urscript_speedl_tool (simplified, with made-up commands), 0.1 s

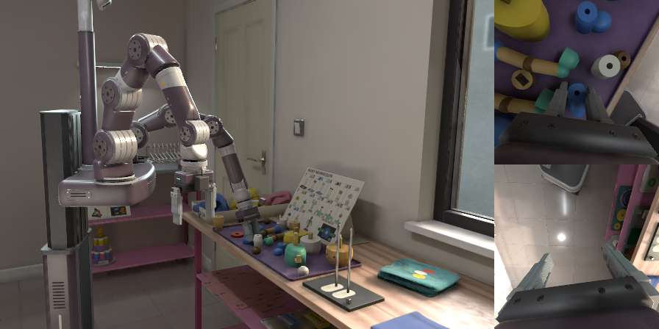R -138 318 1156, 0 100 0, 75 0 66, 94. L 36 571 1760, 29 92 -26, -67 1 -74, 35. Base. Camera 606, 0 15 99, 100 -1 0

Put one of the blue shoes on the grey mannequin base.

right: speedl(in_tool([0.000, 0.000, 0.000, 0.00, 0.00, 0.00]), a=5)
right: rq_move(0)
left: speedl(in_tool([-0.003, 0.001, -0.014, 0.00, 0.00, 0.00]), a=5)
left: rq_move(255)
set_base([0.000, 0.000, 0.00])
